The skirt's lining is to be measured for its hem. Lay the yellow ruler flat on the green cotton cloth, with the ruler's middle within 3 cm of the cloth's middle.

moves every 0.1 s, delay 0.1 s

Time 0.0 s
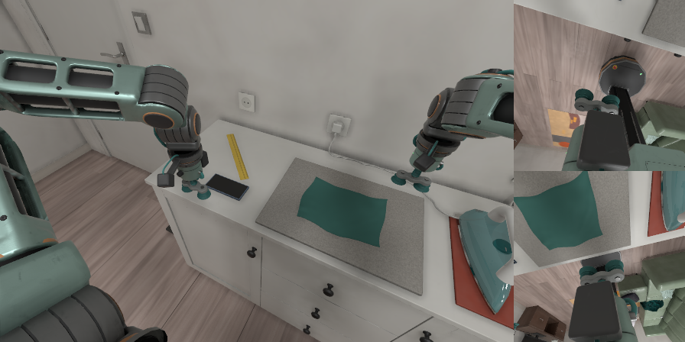C543 R587600344500600499589500454040e574518270 L461608346500600500588500453040e400528323

hold
R503500496 L502502507500502500500
R509500489 L506504518500505500500
R514500483 L510507531500508500500
R517500480 L514510543500512500500
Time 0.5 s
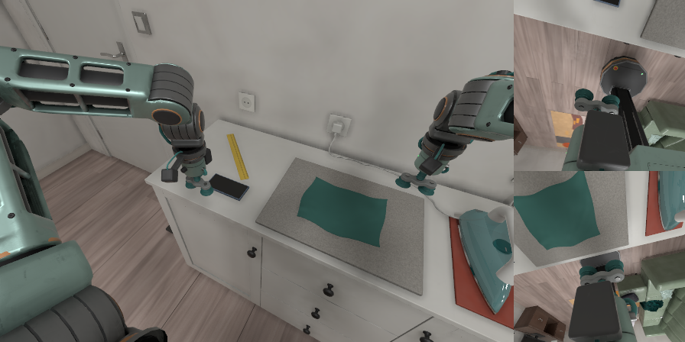C543 R590600341500600499589500454040e576516268 L463609352500600499586499448040e402528325

R518500478 L516512549501514500500
R520500476 L516514551501514500500
R521500473 L515515551501514500500
R521500472 L516515551501514500500e538512520
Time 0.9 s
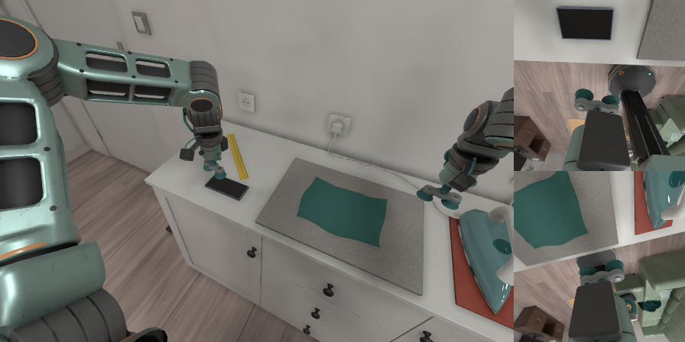C543 R598600331500600500589500454040e580512261 L470615373500600499573499432040e417528333

R522500472 L516517550501514500500
R522500474 L516519550501515500500
R520499475 L515521549502515499500
R518500476 L515524548502514499500
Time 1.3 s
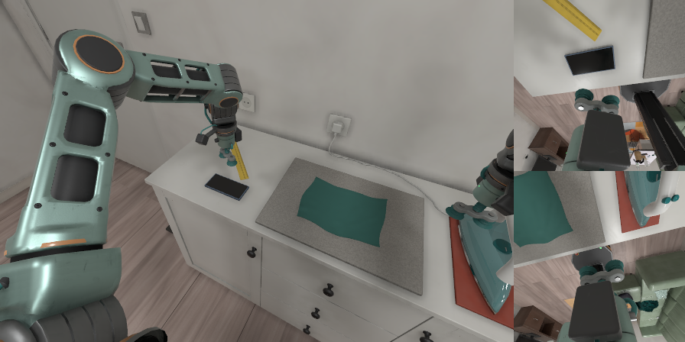C543 R607600319500600500589500454040e585507254 L477623395500600498557499418040e436534341

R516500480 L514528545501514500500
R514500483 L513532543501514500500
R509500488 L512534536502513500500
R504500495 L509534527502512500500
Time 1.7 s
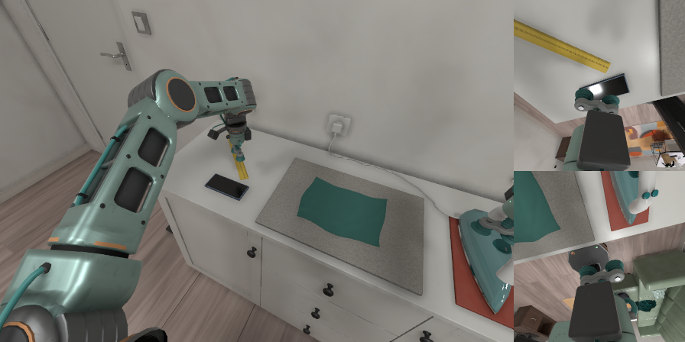C543 R614600310500600500589500453040e588505248 L482636414500600499539499408040e457550347

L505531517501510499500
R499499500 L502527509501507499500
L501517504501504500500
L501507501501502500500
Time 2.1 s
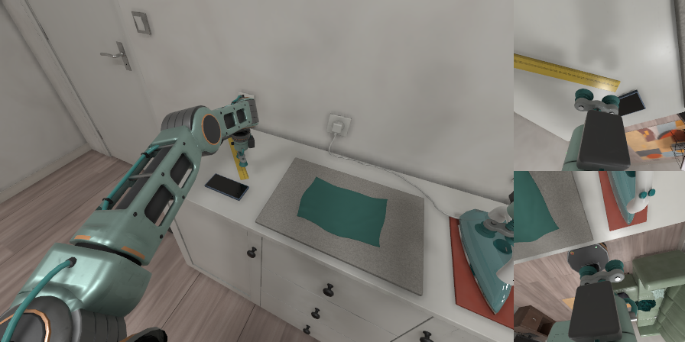C543 R614600310500600499589500454040e588504247 L484648420500600499526499404040e466567349

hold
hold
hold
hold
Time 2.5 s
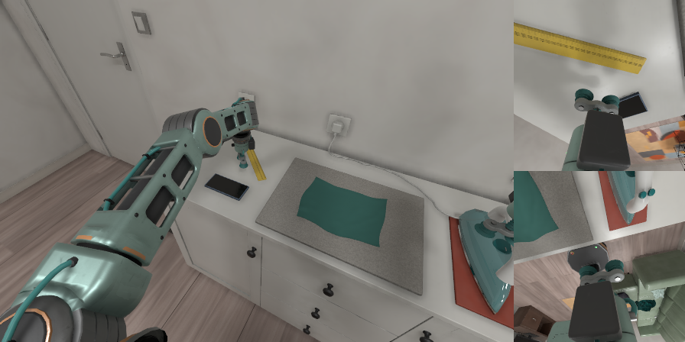C543 R614600310500600499589500454040e588504247 L485649420500600500525500403040e466568349

L501500500
L510500498
L520500497500499500500
L528501497e521514496
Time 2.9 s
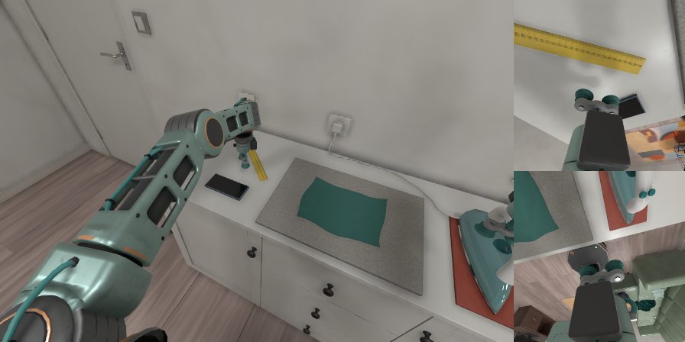C543 R614600310500600499589500454040e588504247 L488649420500600500526500403040e467568349

L533502496500499500500
L529502496500498500500
L520502498
L510502499
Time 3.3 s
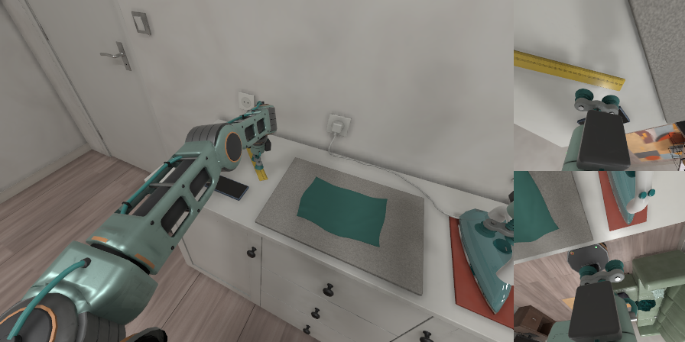C543 R614600310500600499589500454040e588504247 L500650418500600500528500404040e476574346

hold
hold
hold
L501512500500500500460
L502523500
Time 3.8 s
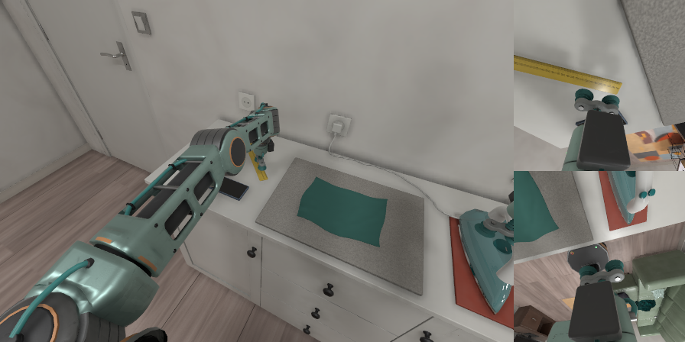C543 R614600310500600499589500454040e588504247 L502650418500600500528500404040e478576346

L501524501
L501519501
L500514500e502517497
L500510500
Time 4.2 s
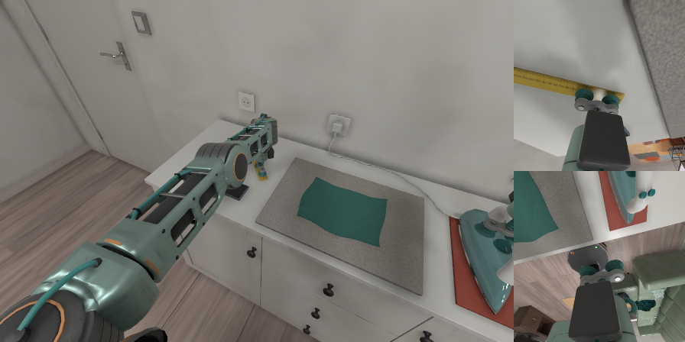C543 R614600310500600499589500454040e588504247 L502659418500600500528500404000e479586345

L500506500
hold
hold
hold
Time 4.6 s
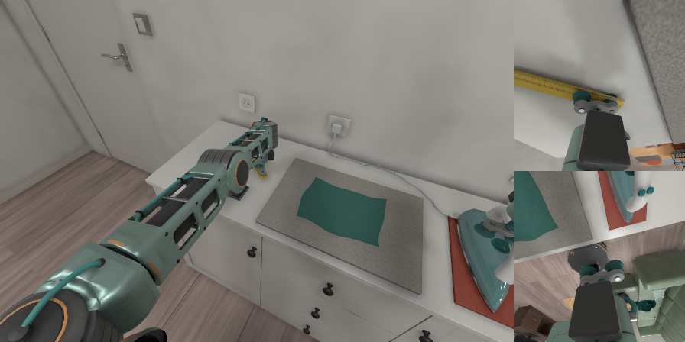C543 R614600310500600500589500454040e588505248 L503660420499600502528502404000e480588346

L499500500
L500489499
L505471496
L509459491
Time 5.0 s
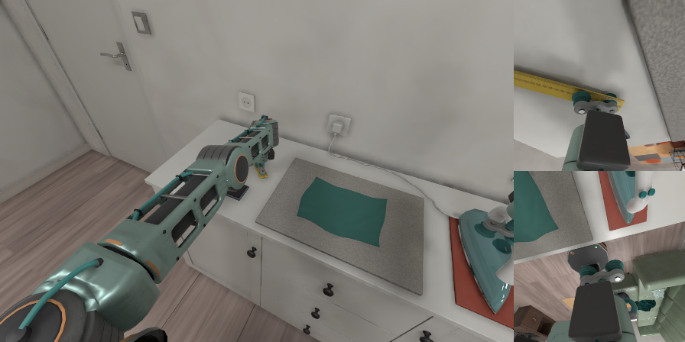C543 R614600310500600499589500453040e588504247 L503659418500600501528501404000e480584344

L507469492
hold
hold
L500502501
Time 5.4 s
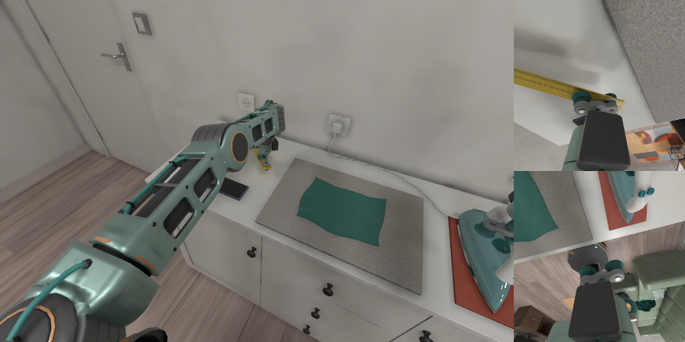C543 R614600310500600500589500454040e588504248 L505647417500600501528501404000e480573346

hold
L500498498
L505497493
L513495485499501500500
